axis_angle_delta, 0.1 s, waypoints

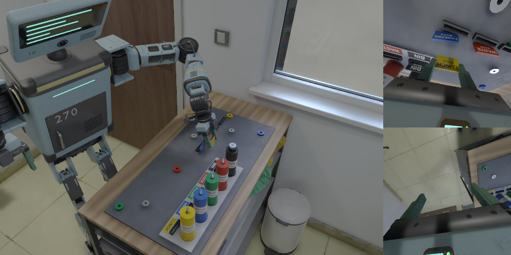R 375 -333 358, 9 1 -100, -17 99 -1, 110. L 458 422 77, 30 11 -95, -35 94 0, 53. Base. Camera 1141 -373 1025, -55 54 -64, 70 72 0

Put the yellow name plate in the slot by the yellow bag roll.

right position: 0.0 0.0 0.0; rotation: -0.07 0.45 -0.89 0.8
left position: 3.2 -6.7 0.2; rotation: -0.07 0.10 0.99 2.7; gripper: 5.0
base: 0.0 -0.1 0.0
